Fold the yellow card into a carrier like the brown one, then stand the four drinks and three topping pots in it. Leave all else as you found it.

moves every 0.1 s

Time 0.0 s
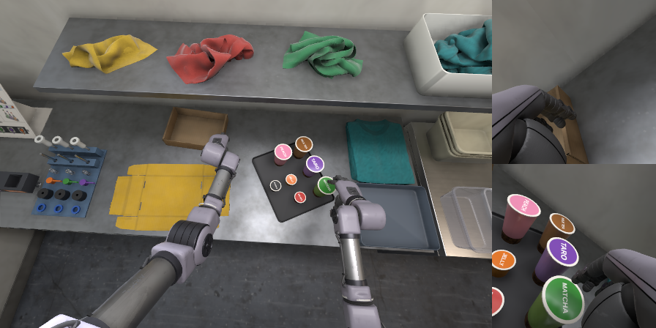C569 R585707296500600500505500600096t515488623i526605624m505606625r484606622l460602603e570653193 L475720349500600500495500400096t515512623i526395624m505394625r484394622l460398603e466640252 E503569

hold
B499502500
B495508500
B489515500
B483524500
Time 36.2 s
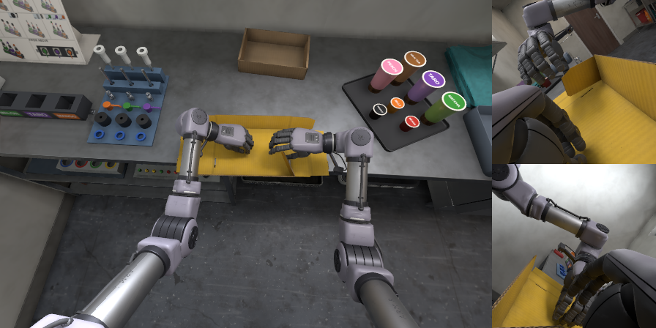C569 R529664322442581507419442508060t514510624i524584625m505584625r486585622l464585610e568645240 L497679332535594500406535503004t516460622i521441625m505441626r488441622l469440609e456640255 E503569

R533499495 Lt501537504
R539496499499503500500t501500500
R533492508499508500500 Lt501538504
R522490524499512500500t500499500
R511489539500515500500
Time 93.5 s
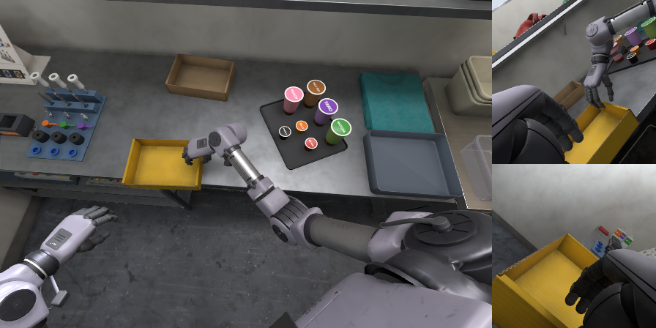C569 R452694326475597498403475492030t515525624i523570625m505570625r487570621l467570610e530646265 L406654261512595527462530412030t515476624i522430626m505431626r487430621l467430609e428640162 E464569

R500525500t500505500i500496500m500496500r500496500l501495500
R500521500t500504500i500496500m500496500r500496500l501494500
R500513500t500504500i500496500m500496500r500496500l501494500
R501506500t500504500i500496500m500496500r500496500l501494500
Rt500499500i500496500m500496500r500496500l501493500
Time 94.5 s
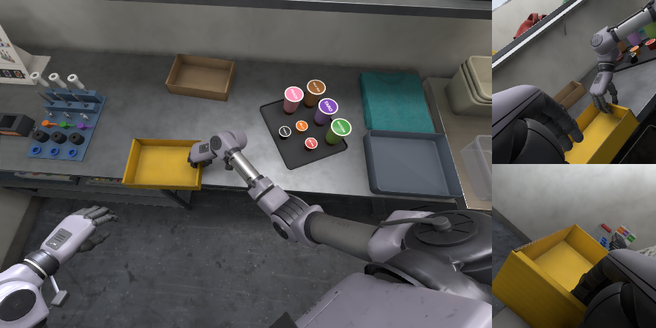C569 R452703326475597498403475492013t515530624i521558625m505557625r488557621l471553609e531646266 L406654261512595527462530412030t515476624i522430626m505431626r487430621l467430609e428640162 E464569

R518500506i500495500m500495500r500495500
R531500510i500495500m500495500r500495500l500501500
R539500512t500504500i500499500m500500499r500495500
R543501513500501500500t501510498i500497498m500500499
R544501513t501516496i500495498m500499499r500498499
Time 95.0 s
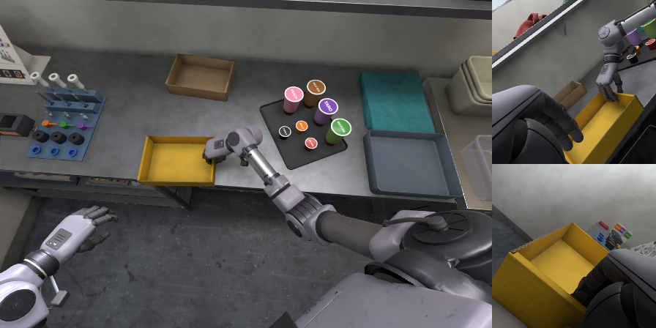C569 R467703331475597499403475493008t515531625i521554625m505553625r489551622l471554609e543650268 L406654261512595527462530412030t515476624i522430626m505431626r487430621l467430609e427640162 E464569

R544500513t501515495i499494497m500497499r500497499
R543500513500501500500t501514496i499491497m500495499
R542500514i499490496m500495498r500497499
R543500514499501500500r500496498
R544500514t501514496
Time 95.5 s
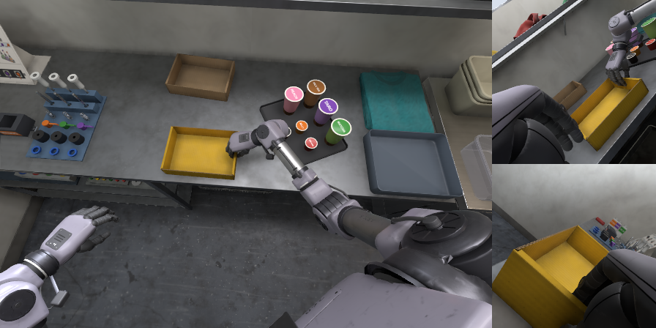C569 R490703338475597499403475495005t515532624i521554625m505552625r489550622l471554609e563651273 L406654261512595527462530412030t515476624i522430626m505431626r487430621l467430609e427640162 E464569

R542500513500501500500
R535500510
R525500507
R512500504
hold
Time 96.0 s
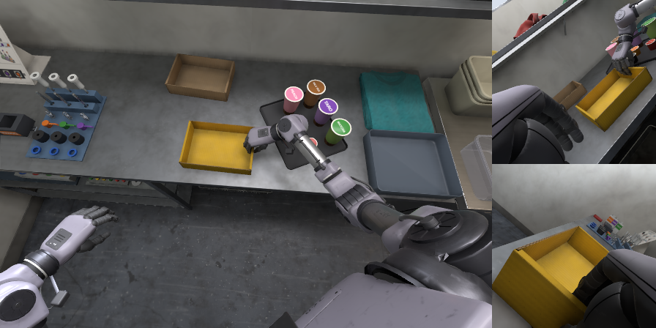C569 R505703343475597499403475496005t515532624i521553625m505552625r489550622l471554609e576648276 L406654261512595527462530412030t515476624i522430626m505431626r487430621l467430609e427640162 E464569

hold
hold
hold
hold
R500499501
Ri499492497m500497499r500498499
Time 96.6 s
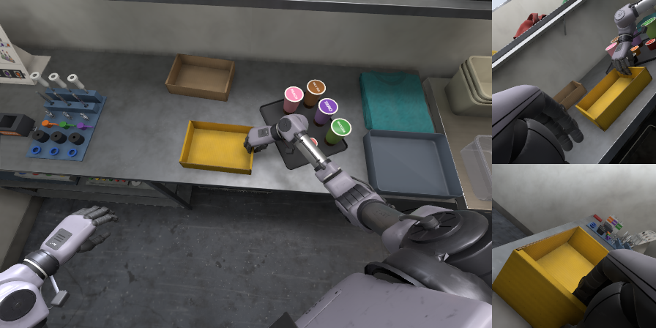C569 R505703343475597499403475496005t515532624i521553625m505552625r489550622l471554609e576648277 L406654261512595527462530412030t515476624i522430626m505431626r487430621l467430609e428640162 E464569

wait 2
Rt500511497i499494498m500498499r500498499
R500499500t500504499i500498499m500499499r500499500
Rt500499500i500500499m500501500r500501500
R500499500i500501500l500501500
R500498500t500499500m500501500l500502500
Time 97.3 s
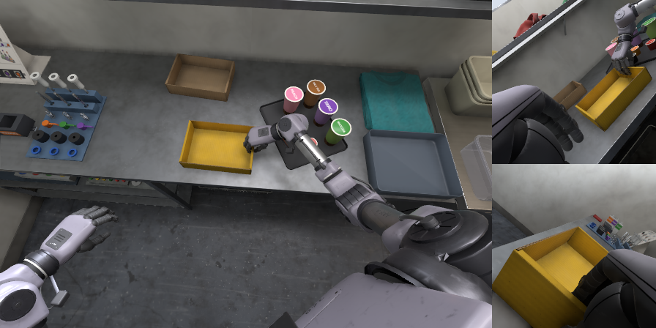C569 R505703343475597499403475496008t515531625i521555625m505553625r489551622l471554609e576648277 L406654261512595527462530412030t515476624i522430626m505431626r487430621l467430609e428640162 E464569

R500497500t500499500i500501500m500501500r500501500
R500492500t500497500i500503500m500503500r500503500l499504500
R500486500t500494500i501509500m500508500r499508500l498508500
R500474500t500492500i501511500m500513500r499514500l498508500
R500468500t500491500i501512500m500514500r499515500l498511500
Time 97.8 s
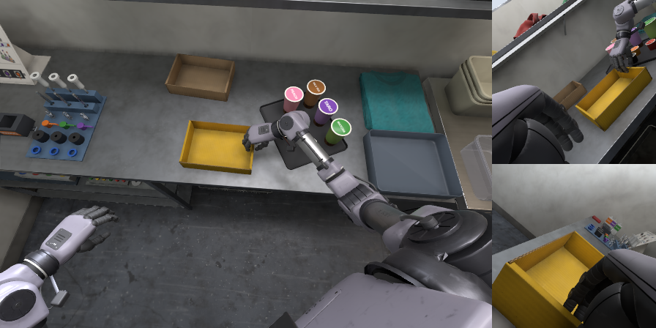C569 R505696343476597499403475496022t515525625i522563625m505561625r488559622l469562609e579647277 L406654261512595527462530412030t515476624i522430626m505431626r487430621l467430609e428640162 E464569

R500477500t500490500i501511500m500513500r499516500l498511501
Rt500490500i501511500m500512500r499514500l497512501
Rt500489500i501511500m500512500r499512500l498511500
Rt500489500i501511500m500511500r499511500l497513499
Rt500490500i501510500m500510500r499510500l498510500
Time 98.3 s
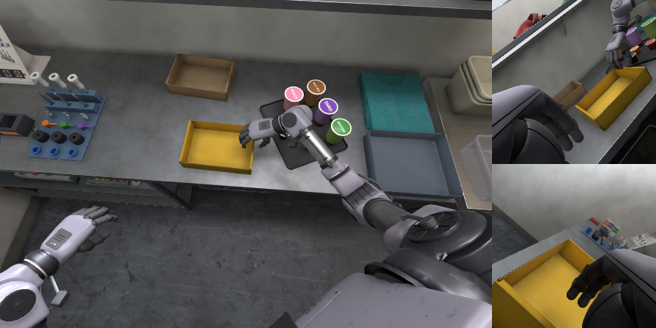C569 R505690343475597499403475496057t515509625i524581626m505581625r486581622l465580610e581647277 L406654261512595527462530412030t515476624i522430626m505431626r487430621l467430609e428640162 E464569

Rt500494500
R501500500t500498500
R512498506499505499500t500501500l500501500
R527497515499512498500t500502500
R539496521499517496500
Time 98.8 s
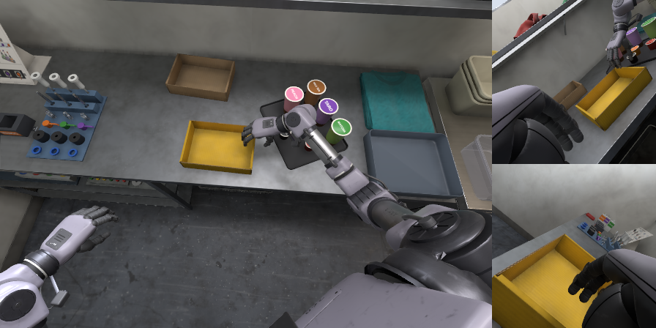C569 R510690346477597500403477503068t515505625i524587626m505588625r486588622l463587610e586645278 L406654261512595527462530412030t515476624i522430626m505431626r487430621l467430609e428640162 E464569

R542495523499518496500l500501500
R541495523499518496500
R541495523499518496500
R540496522499518496500
R539496522499517497500
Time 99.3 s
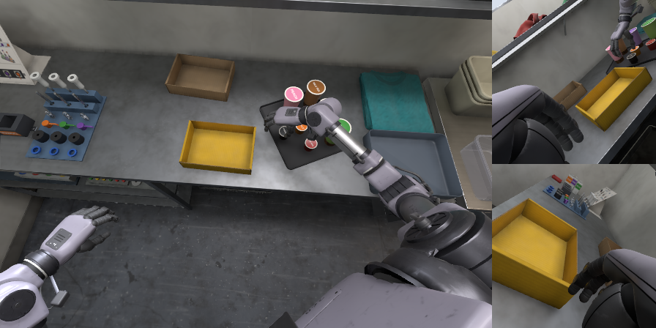C569 R532687358484599504408484535067t515505625i524587626m505588625r486588622l463587610e603636280 L406654261512595527462530412030t515476624i522430626m505431626r487430621l467430609e427640162 E464569

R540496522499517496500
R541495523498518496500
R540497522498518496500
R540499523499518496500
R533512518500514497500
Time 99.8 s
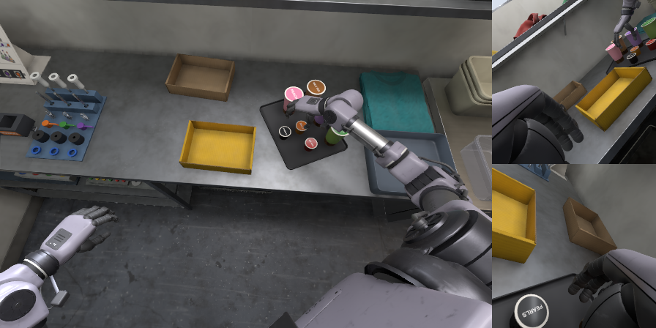C569 R553686370492600504422491562067t515505625i524587626m505588625r486588622l463587610e614627283 L406654261512595527462530412030t515476624i522430626m505431626r487430621l467430609e427640162 E464569

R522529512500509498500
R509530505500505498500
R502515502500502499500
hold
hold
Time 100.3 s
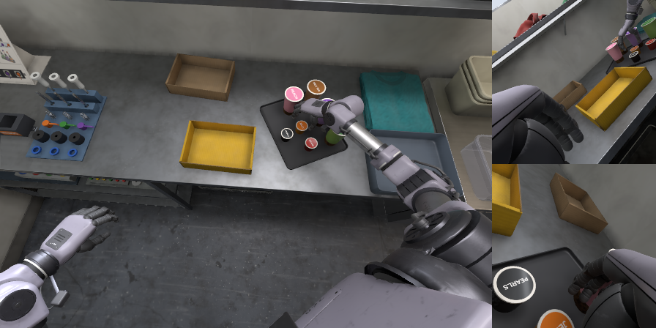C569 R559695373495600505428493569067t515505625i524587626m505588625r486588622l463587610e610631282 L406654261512595527462530412030t515476624i522430626m505431626r487430621l467430609e428640162 E464569

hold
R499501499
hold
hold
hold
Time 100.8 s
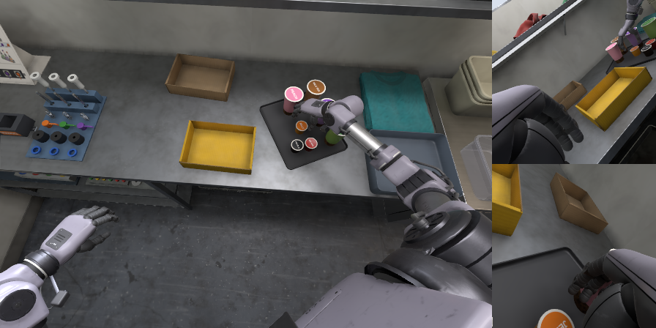C569 R559695373495600505428493569067t515505625i524587626m505588625r486588622l463587610e610631282 L406654261512595527462530412030t515476624i522430626m505431626r487430621l467430609e428640162 E464569

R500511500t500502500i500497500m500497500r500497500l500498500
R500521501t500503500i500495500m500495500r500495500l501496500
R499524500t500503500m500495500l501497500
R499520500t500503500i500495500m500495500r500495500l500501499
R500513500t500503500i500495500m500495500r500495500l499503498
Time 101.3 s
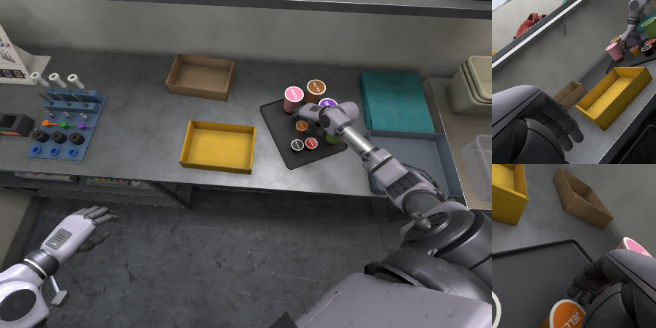C569 R559703373495600505428493569059t515508625i524582626m505582625r486583622l465580611e604635281 L406654261512595527462530412030t515476624i522430626m505431626r487430621l467430609e428640162 E464569

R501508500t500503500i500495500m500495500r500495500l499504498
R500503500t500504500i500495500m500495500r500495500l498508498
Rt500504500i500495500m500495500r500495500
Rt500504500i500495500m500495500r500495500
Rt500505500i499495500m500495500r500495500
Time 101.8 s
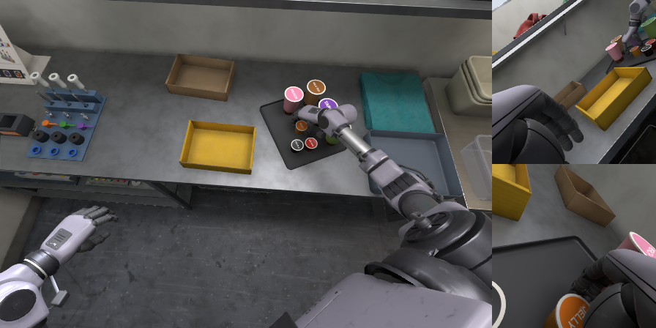C569 R559705373495600505428493569046t515514625i523574626m505574625r487575622l463587610e603636281 L406654261512595527462530412030t515476624i522430626m505431626r487430621l467430609e428640162 E464569

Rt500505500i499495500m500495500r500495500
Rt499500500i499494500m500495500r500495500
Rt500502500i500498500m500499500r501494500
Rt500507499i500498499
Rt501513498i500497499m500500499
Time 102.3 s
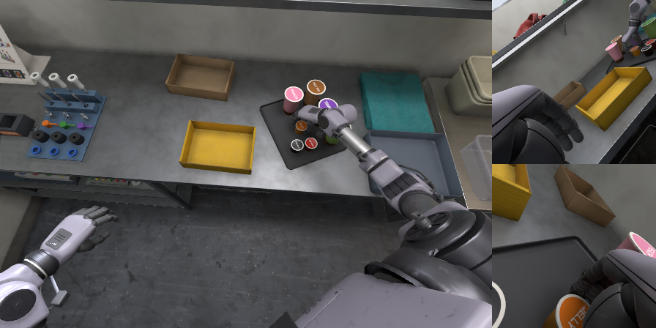C569 R559705373495600505428493569041t515514625i523570626m505570626r487567622l463588609e603636281 L406654261512595527462530412030t515476624i522430626m505431626r487430621l467430609e428640162 E464569

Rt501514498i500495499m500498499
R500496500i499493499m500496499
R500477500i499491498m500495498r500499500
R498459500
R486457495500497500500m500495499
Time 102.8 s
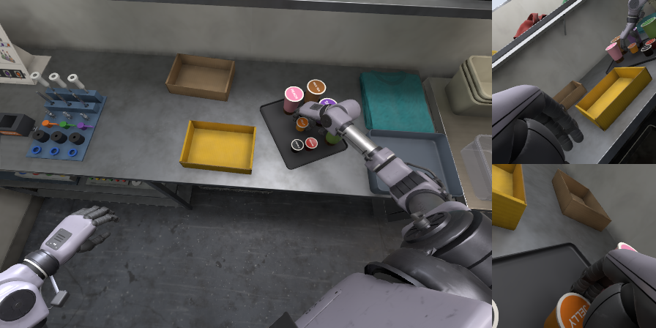C569 R558697373495600505428493569038t515518624i523571625m505571625r488565622l463588609e608632281 L406654261512595527462530412030t515476624i522430626m505431626r487430621l467430609e427640162 E464569

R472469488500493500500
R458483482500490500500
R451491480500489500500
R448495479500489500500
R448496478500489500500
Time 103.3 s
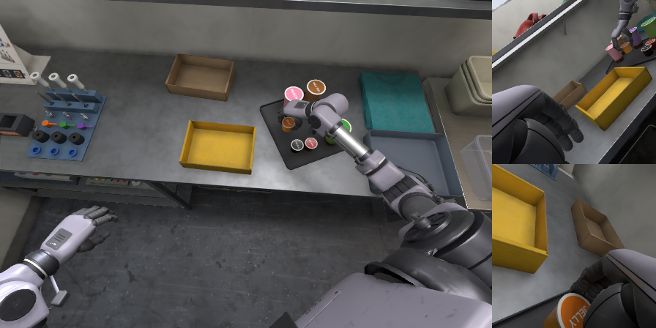C569 R538688364495600505418493557038t515517624i523571625m505571625r488565622l463588609e601638279 L406654261512595527462530412030t515476624i522430626m505431626r487430621l467430609e428640162 E464569

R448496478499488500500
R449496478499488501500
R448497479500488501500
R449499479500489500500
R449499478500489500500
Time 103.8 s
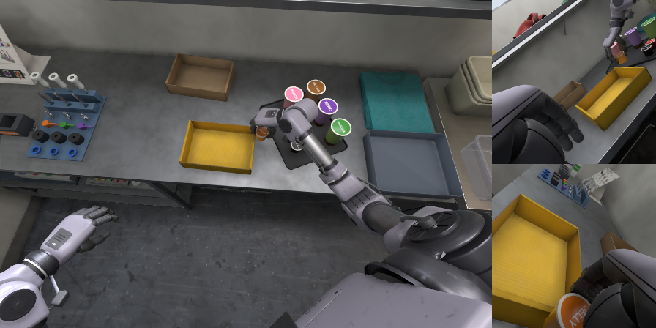C569 R512686353494600503408493539038t515517624i523571625m505571625r488565622l463588609e577649274 L406654261512595527462530412030t515476624i522430626m505431626r487430621l467430609e428640162 E464569

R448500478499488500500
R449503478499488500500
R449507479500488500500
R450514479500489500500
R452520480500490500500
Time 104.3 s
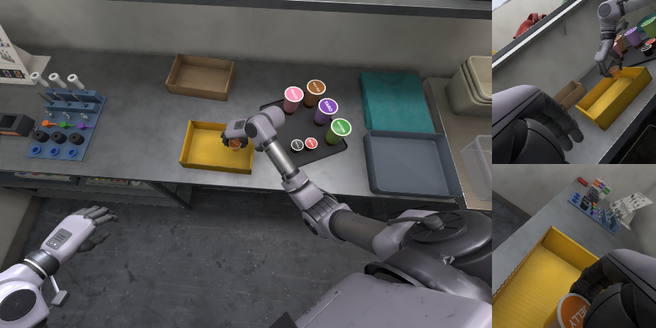C569 R485689341493600501402493519038t515517624i523571625m505571625r488565622l463588609e550651268 L406654261512595527462530412030t515476624i522430626m505431626r487430621l467430609e428640162 E464569

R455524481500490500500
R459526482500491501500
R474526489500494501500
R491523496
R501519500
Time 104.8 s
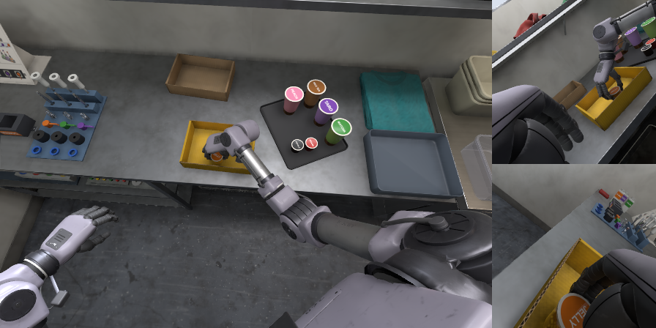C569 R469702334493600500400493506038t515517624i523571625m505571625r488565622l463588609e537648266 L406654261512595527462530412030t515476624i522430626m505431626r487430621l467430609e428640162 E464569

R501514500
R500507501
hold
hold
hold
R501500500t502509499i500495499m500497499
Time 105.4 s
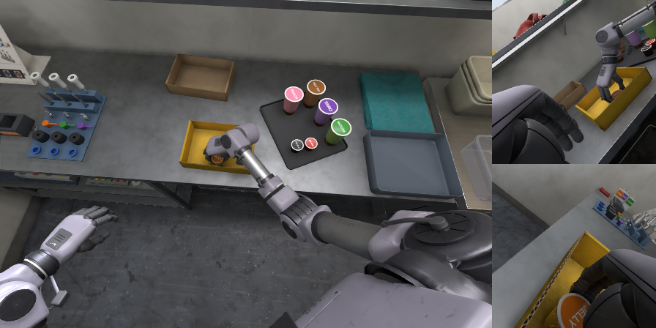C569 R469706334492600500401493507038t515517624i523570625m505570625r488565622l463588609e537648267 L406654261512595527462530412030t515476624i522430626m505431626r487430621l467430609e428640162 E464569

R501499500t501503500i500498500m500499500
Rt500499500i500501500m500501500
R500499500r500501500l500501500
R499498500t499500500i500501500m500501500r500502500
R499497500t500499500i500501500m500501500l500502499
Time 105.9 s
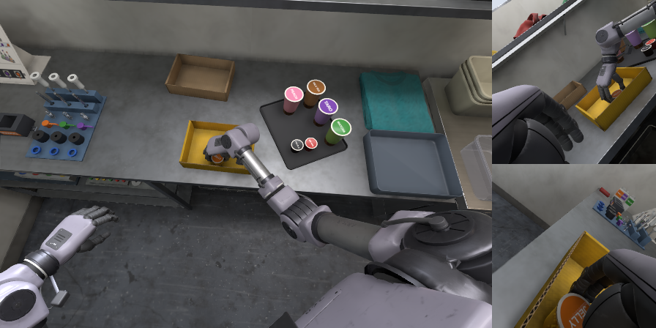C569 R469705334493600500401493507042t515515625i523573626m505572626r488566622l463588609e537648267 L406654261512595527462530412030t515476624i522430626m505431626r487430621l467430609e427640162 E464569

R500492500t500497500i500503500m500503500r500504500l499503499
R501485500t500494500i501508500m500508500r499508500l499506498
R506470501500502500500t500491500i501511500m500511500r499511500l498508497
R514459502500504500500t500491500i501512500m500512500r499513500l498508496
R532467505500509499500t500495500r499514500
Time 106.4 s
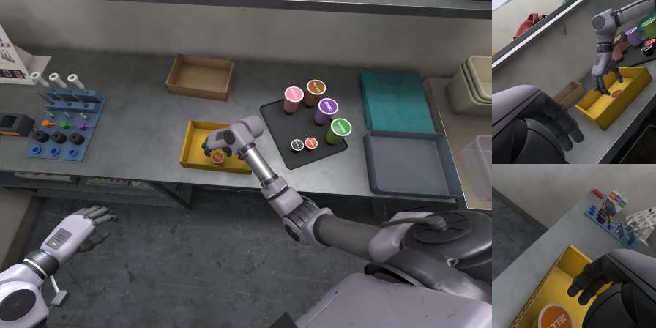C569 R473692335492600501401492511065t515505625i524586626m505585626r486580622l461597606e539649265 L406654261512595527462530412030t515476624i522430626m505431626r487430621l467430609e428640162 E464569

R548484508500515499500t500499500l499502499
R557496509499518500500
R559499510500518500500l500501500
R558501510500517500500l500499500
R558502510500518500500l500498501
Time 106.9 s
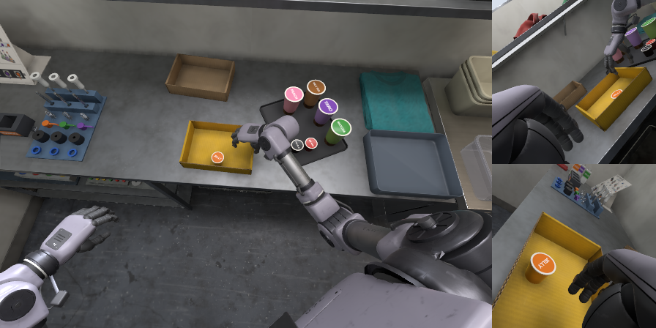C569 R502690340493600503409493540067t515505625i524588626m505587626r486588622l461597606e564654261 L406654261512595527462530412030t515476624i522430626m505431626r487430621l467430609e427640162 E464569

R558504510500518500500
R556504510500517500500l500498501
R557505510500517500500
R557504509500517500500l501498501
R558505509500518499500l500498501
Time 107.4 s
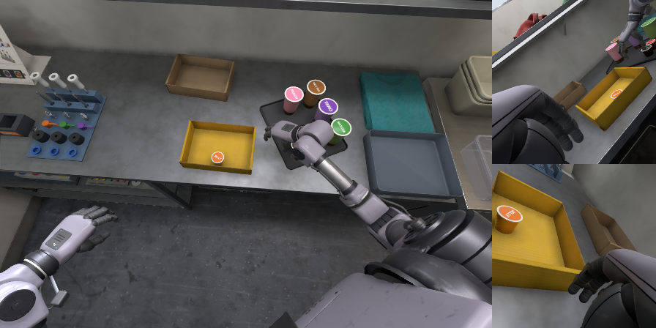C569 R532692345494600505426493567067t515505625i524588626m505587626r486588622l462595607e595647261 L406654261512595527462530412030t515476624i522430626m505431626r487430621l467430609e427640162 E464569

R557505510500518499500l501497501
R556506510500518500500
R558506510500518500500l500498501
R559506510500518500500l500498501
R553505509500516500500
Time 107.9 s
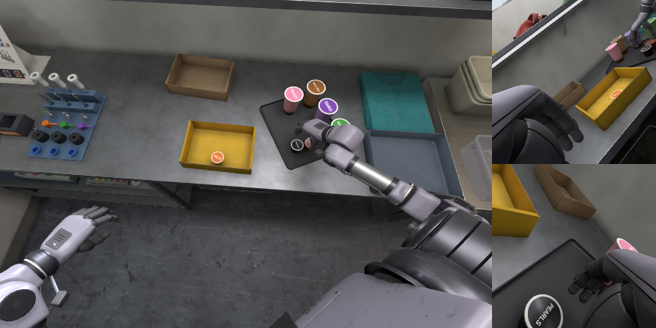C569 R561694351496600506450493586067t515505625i524588626m505587626r486588622l463591608e620630263 L406654261512595527462530412030t515476624i522430626m505431626r487430621l467430609e427640162 E464569

R533503506500510500500l501497501
hold
hold
hold
R501511501i500499500m500498500r500499500l500498500
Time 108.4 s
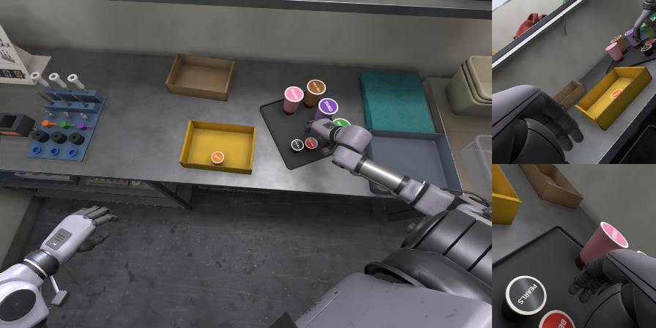C569 R567695352496600506455493589067t515505625i524588626m505587626r486588622l463588609e625625264 L406654261512595527462530412030t515476624i522430626m505431626r487430621l467430609e427640162 E464569

R501522501t500503500i500496500m500495500r500495500l501495500
R499525500500501500500l501495500
R499520500t500503500i500496500m500495500r500495500l501495500
R500513500t500503500i500496500m500495500r500495500l501495500
R500507500t500503500i500496500m500495500r500495500l501495500
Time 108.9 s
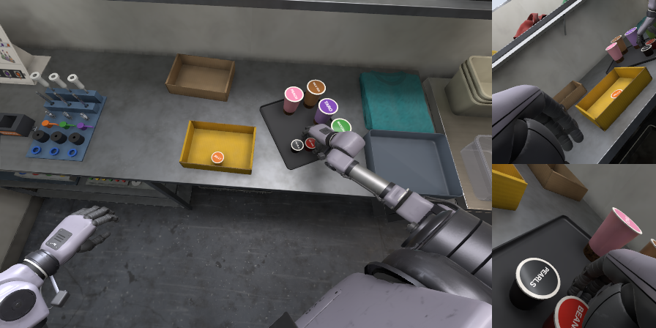C569 R567705352497600506456493590058t515509625i524583626m505581626r486581622l465581609e618633260 L406654261512595527462530412030t515476624i522430626m505431626r487430621l467430609e428640162 E464569

R500503500t500503500i500495500m500494500r500495500l501495500
Rt500504500i500495500m500494500r500495500l501495500
Rt500504500i500495500m500494500r500495500l501495500
Rt500504500i499494500m500494500r500495500l501495500
Rt500505500i499494500m500494500r501494500l501495500
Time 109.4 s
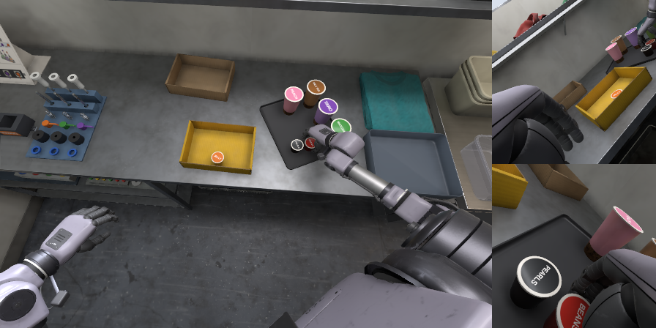C569 R567706352497600506456493590045t515514625i523575626m505572626r487573622l467573609e617634260 L406654261512595527462530412030t515476624i522430626m505431626r487430621l467430609e428640162 E464569

Rt500505500i499494500m500494500r500494500l501495500
Rt499500500i499494500m500499500r501494500l501495500
Ri499494500m500500499r501494500l501495500
Rt500506499i500498499m500497499r500495500l501496500
Rt501513499i500497499m500496499
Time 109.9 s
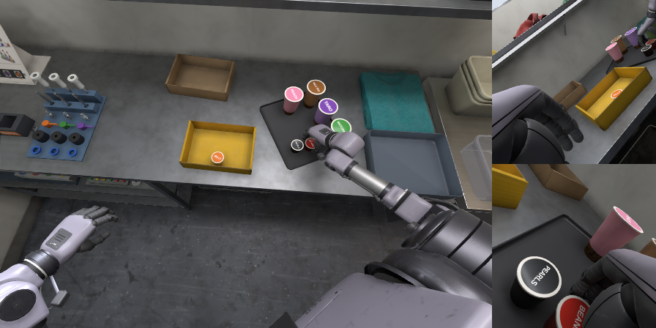C569 R567706352497600506456493590040t515514625i522569626m505569626r488563622l468565609e617634260 L406654261512595527462530412030t515476624i522430626m505431626r487430621l467430609e428640162 E464569

Rt501511499i500499499
Rt501510499i500496499m500496499l500499500
Rt501510499
hold
Ri500495499
Rm500495499
Rt501510498m500495498
R500496500t501511498
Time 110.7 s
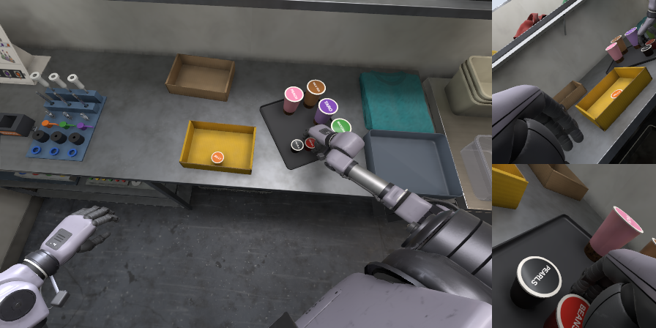C569 R567706352497600506456493590039t515516624i522570625m505569626r488563622l469563609e617634260 L406654261512595527462530412030t515476624i522430626m505431626r487430621l467430609e428640162 E464569

R500477500
R496458501500499500500
R481458501500494500500t501512499i500494499
R463470499500489500500m500494499
R449485498500486500500
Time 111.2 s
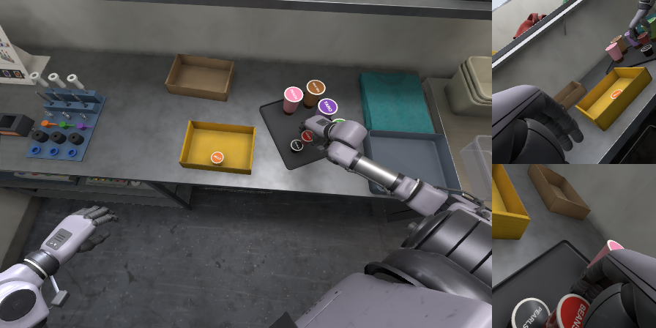C569 R557690352496600506447493585038t515516625i522570626m505569626r488563622l469563609e623627265 L406654261512595527462530412030t515476624i522430626m505431626r487430621l467430609e428640162 E464569

R444492498500484500500m500494498
R443494499500484500500
R443494499500484500500
R443495499500484500500
R444496499500484500500
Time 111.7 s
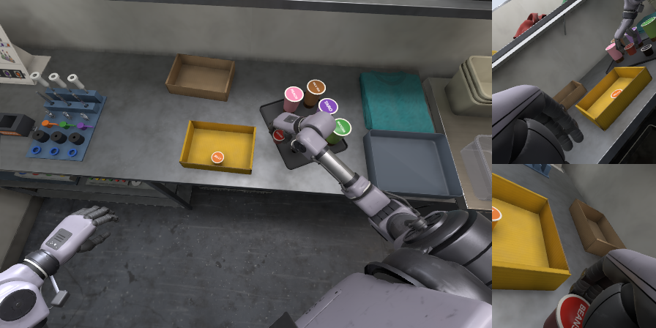C569 R528687351495600505426493566038t515516625i522569626m505569626r488563622l469563609e596646266 L406654261512595527462530412030t515476624i522430626m505431626r487430621l467430609e428640162 E464569

R445497499500484500500
R445498499500484500500
R444499499500484500500
R443499499499484500500
R443501499499484500500
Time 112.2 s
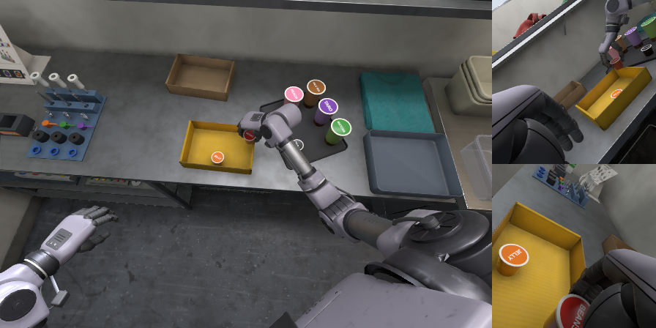C569 R499686350494600503410494542038t515516625i522569626m505569626r488563622l469563609e565651270 L406654261512595527462530412030t515476624i522430626m505431626r487430621l467430609e428640162 E464569

R444502499500484501500
R446504498500484501500
R446506499500484500500
R445507499500485500500
R448510499501486500500
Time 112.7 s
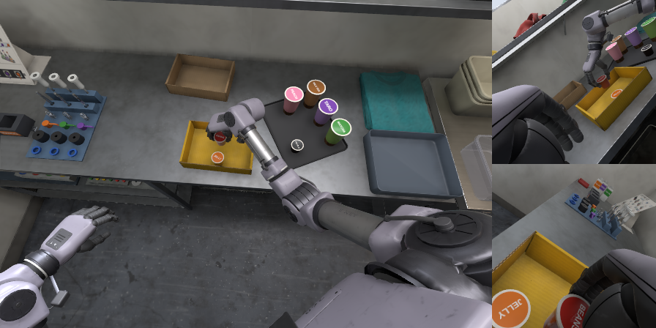C569 R473689349493600501402493518038t515516625i522569626m505569626r488563622l469563609e538645277 L406654261512595527462530412030t515476624i522430626m505431626r487430621l467430609e428640162 E464569

R461522499501489500500
R477534500500493500500
R493533500
R499525500
R501518500
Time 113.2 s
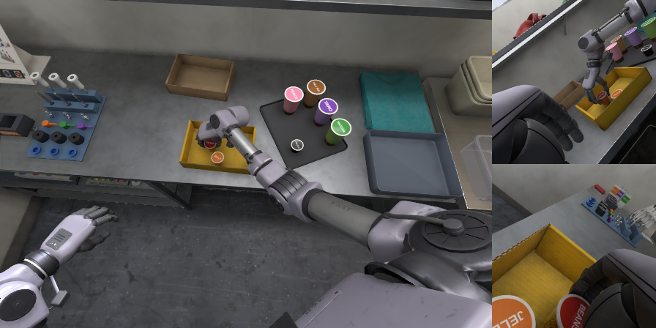C569 R461703349493600500400493506038t515516625i522569626m505569626r488563622l469563609e528638283 L406654261512595527462530412030t515476624i522430626m505431626r487430621l467430609e428640162 E464569

R501514500
R501507500
hold
hold
Rt500510499i500496499m500496499
R500499501t500503500i500498500m500499500
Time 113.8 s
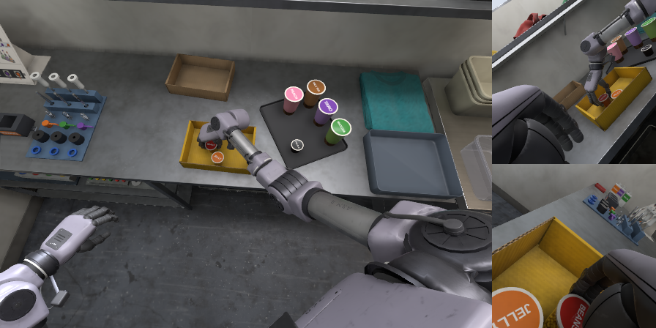C569 R461706349493600500400493507038t515516625i522569626m505569626r488563622l469563609e528638283 L406654261512595527462530412030t515476624i522430626m505431626r487430621l467430609e428640162 E464569

Rt500499500i500501500m500501500
Rr500501500l500501500
R500498500i500501500m500501500r500502500l500502500
R500497500t500499500i500501500r500502500
R500492500t500497500i500503500m500503500r500504500l499504500
R501485500t500494499i501508499m500508499r499508500l498508500
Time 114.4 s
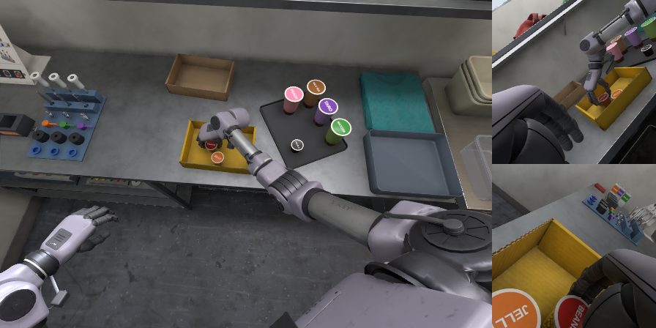C569 R461704349493600500400493507044t515513625i523572626m505572626r488565622l468566609e528638283 L406654261512595527462530412030t515476624i522430626m505431626r487430621l467430609e428640162 E464569

R504471500500501501500t500493499i501511499m500511499r499514500l497512500
R511461500499502501500t500493500i501512500m500512500r499513500l496518500
R528467500498506501500t500494500i501509500m500510500r499516500l497513500
R544484501497509501500t500498500
R555495500495511501500t500501500
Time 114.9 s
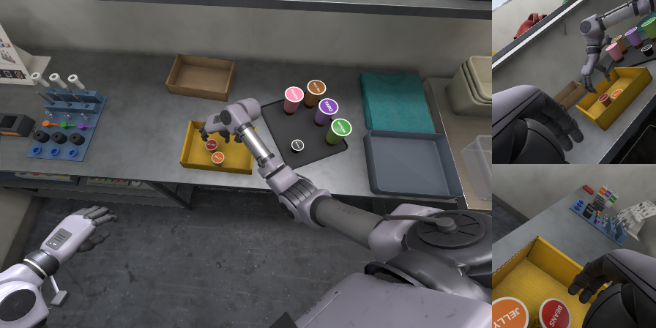C569 R472690349491600499401492515068t515504624i524587625m505587625r486586622l464585610e538645278 L406654261512595527462530412030t515476624i522430626m505431626r487430621l467430609e428640162 E464569

R555498501495511501500t500502500l500501500
R554499501496511502500
R555500501496512502500l500501500
R556502500495512502500l500502500
R555502501495512502500
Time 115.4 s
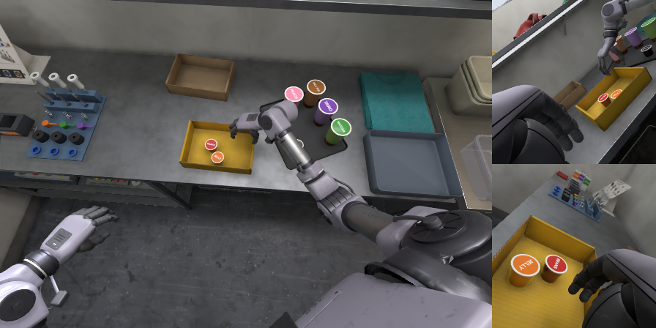C569 R497689349488599494406491533067t515506624i524587625m505588625r486588622l464587610e567649275 L406654261512595527462530412030t515476624i522430626m505431626r487430621l467430609e427640162 E464569

R554503501496511502500
R553504501496511502500
R555506501496511501500
R555506500496512501500
R554507500496512502500
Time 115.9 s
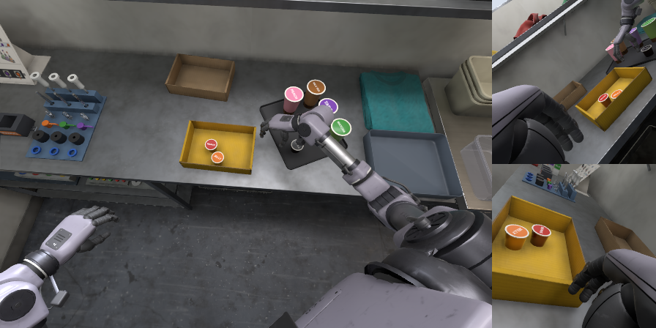C569 R528691350483598490417492554067t515506624i524587625m505588625r486588622l463588609e599641274 L406654261512595527462530412030t515476624i522430626m505431626r487430621l467430609e427640162 E464569

R553508500496511502500
R554508501496511502500
R551507501496511502500
R532504501498507501500
R512502500
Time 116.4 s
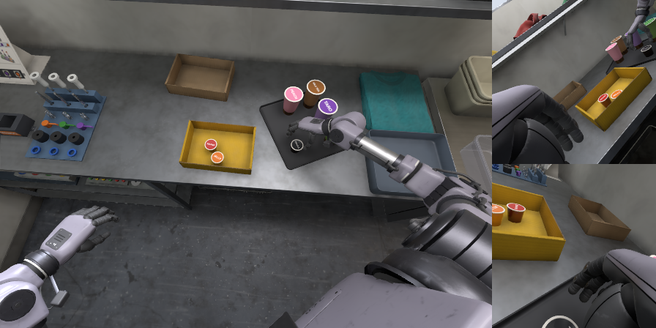C569 R552695350478597487428493569067t515506624i524587625m505588625r486588622l463588609e621624275 L406654261512595527462530412030t515476624i522430626m505431626r487430621l467430609e427640162 E464569

hold
hold
hold
hold
R500511500t500504500i500495500m500497500r500497500l501497500
